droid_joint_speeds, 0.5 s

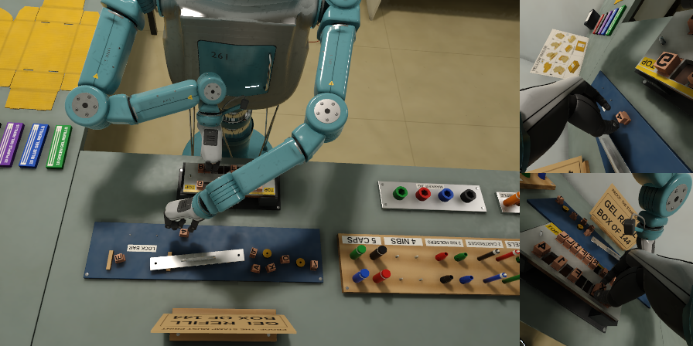R joints 70 23 -91 132 26 -108 100, 368 -49 95, 1 -1 -100, 100 -3 1, 6, tips 16 31 125, 16 59 126, 7 45 63. L joints 83 -2 -99 56 102 -40 -50, 533 -121 56, 21 -2 -98, 9 100 0, 14, tips 15 -26 124, 15 -68 126, 6 -44 74. Torso joints 308. Base. Camera 860 -15 1017, -46 9 -89, 0 100 10

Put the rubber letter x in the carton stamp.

[-0.03, 0.01, -0.04, -0.04, -0.06, 0.05, 0.00, 1.00, 0.000, 0.000, 0.000, 0.000, 0.000, 0.000, 0.000, 0.000, 0.000, 0.00, 0.00, 0.00, 0.00, 0.00, 0.00, 0.00, 0.85, 0.000, 0.000, 0.000, 0.000, 0.000, 0.000, 0.000, 0.000, 0.000, 0.000, 0.000, 0.000, 0.000]
